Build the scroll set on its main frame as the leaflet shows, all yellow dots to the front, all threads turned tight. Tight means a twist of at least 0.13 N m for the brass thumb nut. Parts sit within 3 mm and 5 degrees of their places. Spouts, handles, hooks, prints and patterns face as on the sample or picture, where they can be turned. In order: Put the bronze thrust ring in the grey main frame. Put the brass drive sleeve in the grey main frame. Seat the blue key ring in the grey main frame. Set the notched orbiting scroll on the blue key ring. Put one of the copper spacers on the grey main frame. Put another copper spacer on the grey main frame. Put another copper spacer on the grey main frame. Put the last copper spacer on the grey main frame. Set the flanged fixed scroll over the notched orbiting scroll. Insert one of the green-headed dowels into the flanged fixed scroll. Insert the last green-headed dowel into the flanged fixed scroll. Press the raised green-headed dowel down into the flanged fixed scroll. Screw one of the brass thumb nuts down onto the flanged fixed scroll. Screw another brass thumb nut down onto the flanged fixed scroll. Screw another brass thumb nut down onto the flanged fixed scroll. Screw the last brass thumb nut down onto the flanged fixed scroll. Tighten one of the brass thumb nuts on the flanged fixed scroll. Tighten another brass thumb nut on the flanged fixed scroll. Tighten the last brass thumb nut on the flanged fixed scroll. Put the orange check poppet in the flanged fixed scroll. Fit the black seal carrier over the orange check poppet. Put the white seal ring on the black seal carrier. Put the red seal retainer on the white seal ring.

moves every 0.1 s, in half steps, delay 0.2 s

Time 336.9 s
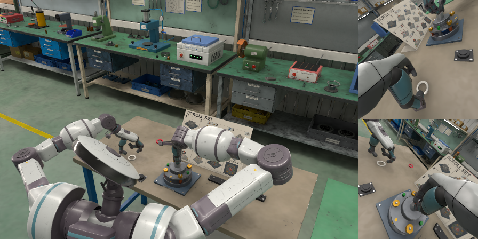C530 R498741565499600501500499600000t521549653i534568655m509569654e587669465 L429765613501600500402501480033t523478638i523404640m508445593e315726543

Rt500497500i500503500m500502500
Rt500493500i500506500m500505500
R500498500t500493500
R500494500i500504500m500504500
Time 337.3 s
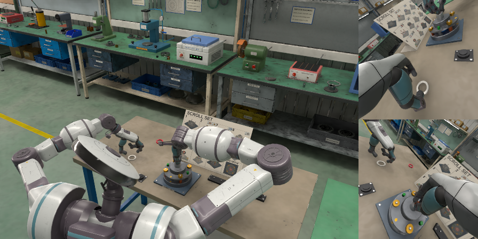C530 R498741565499600501500499600004t521547653i534571655m509571654e587669465 L429765613501600499402501480033t523478638i523404640m508445593e315726543

R500486500m500501500
R500480500i500500499
R500478500
R500482500
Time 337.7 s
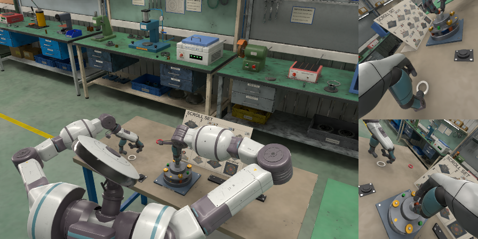C530 R498738565499600501500499600012t521542653i534574655m509574654e587668464 L429765613501600499402501480033t523478638i523404640m508445593e315726543

R502488501i500500501
hold
hold
hold
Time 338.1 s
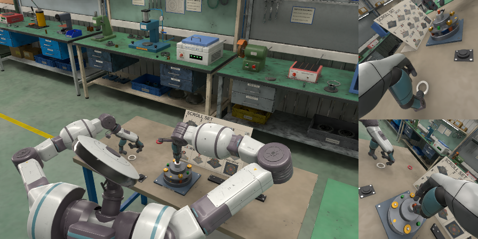C530 R498736565499600501500499600012t521542653i534574655m509574654e587667463 L429765613501600500402501480033t523478638i523404640m508445593e315726543

hold
Rt500494501i500508502m499496497
Rt499478503i498526503m498484482
Rt500462502i492544501m498479460
Rt500453498i492543497m500487451
Rt501465496i494530495m501497460
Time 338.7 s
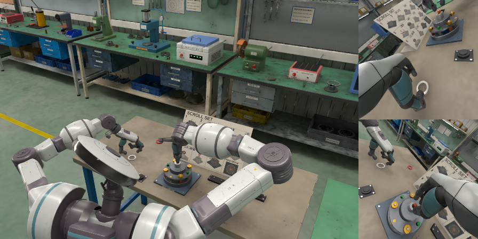C530 R498736565499600501500499600028t521529656i533591658m508563643e587667463 L429765613501600500402501480033t523478638i523404640m508445593e315726543

Rt501480496i494514496m501501478
hold
Rt500497499
Rt500502500i499499500
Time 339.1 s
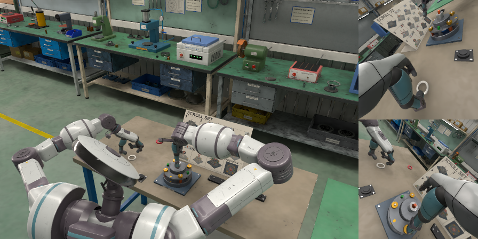C530 R498736565499600501500499600082t522489653i525628654m508555596e587667463 L429765613501600500402501480033t523478638i523404640m508445593e315726543

R506492501t499506501i499496501
R520484503t499509501i499492502
R545470507t500510501i500490502
R569462510t500511500i500489501e523514458
